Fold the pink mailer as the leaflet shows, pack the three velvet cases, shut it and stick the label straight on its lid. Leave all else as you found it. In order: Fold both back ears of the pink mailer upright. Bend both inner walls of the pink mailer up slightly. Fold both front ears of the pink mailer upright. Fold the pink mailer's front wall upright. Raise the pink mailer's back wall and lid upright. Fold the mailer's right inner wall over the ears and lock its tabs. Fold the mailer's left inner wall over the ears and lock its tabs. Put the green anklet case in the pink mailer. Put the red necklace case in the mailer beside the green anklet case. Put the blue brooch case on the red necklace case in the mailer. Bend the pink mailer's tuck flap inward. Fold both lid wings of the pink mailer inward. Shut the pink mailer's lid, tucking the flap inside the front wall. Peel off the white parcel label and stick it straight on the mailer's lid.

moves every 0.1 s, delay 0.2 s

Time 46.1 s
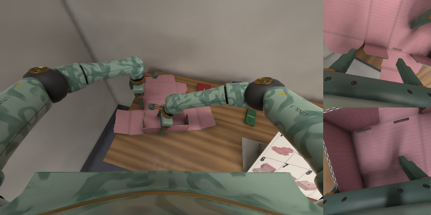C557 R498660323468595499494499600099e574570304 L474641358500600501506501400096e426563309 E500557

R499510499 L500537498
L500525498
L500513497
L500503496
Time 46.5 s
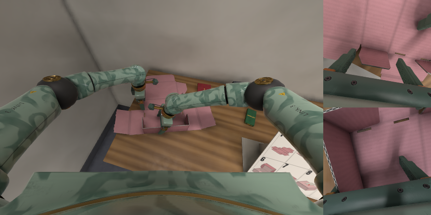C557 R498660323468595499494499600099e574570304 L473653357500600501506501400096e430570307 E500557

L500495496
L500490496
L500489495
L500490494e492491502
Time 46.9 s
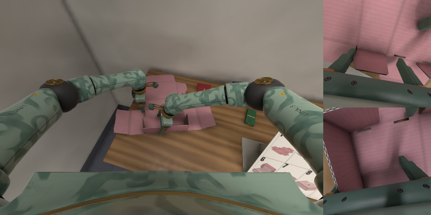C557 R498660323468595499494499600099e574570303 L474655355500600502506502400097e429571306 E500557

L501491492
L501491491
L501491489
L502492487498500500500
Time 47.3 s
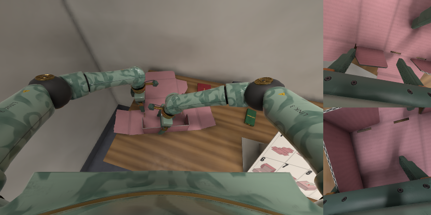C557 R498660323468595499494499600099e574570303 L474650353500600503506503400098e425567307 E500557

L501493486
L501494484
L501495483
L502497483
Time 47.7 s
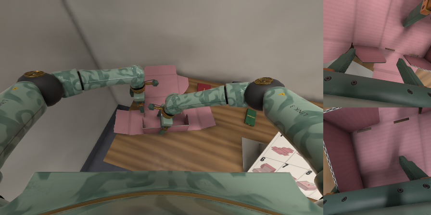C557 R498660323468595499494499600099e574570303 L474645349500600503506503400098e421564307 E500557

L502498482
L501500480497500500491
L501501479
L501503481497500500480
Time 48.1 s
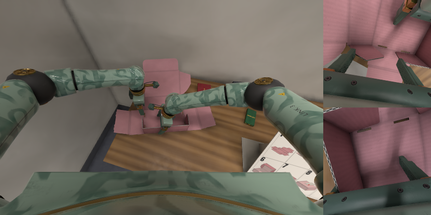C557 R498660323468595499494499600099e574570304 L475642343500600504506504400097e417562307 E500557

L501506488
L501508494497500499483
L501509494
L500508492498500500485
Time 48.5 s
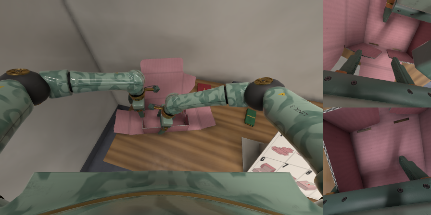C557 R498660323468595499494499600099e574570304 L475641337500600503506504400070e414562306 E500557

L500508491
L500505491499500500488
L500505492
L500505493498500500495
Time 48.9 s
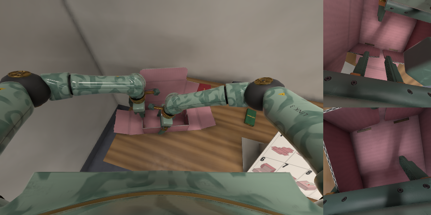C557 R498660323468595499494499600099e574570304 L476644334500600502506502400038e414563305 E500557

L500505495
L500506497
L500508499499500500503
L500510499
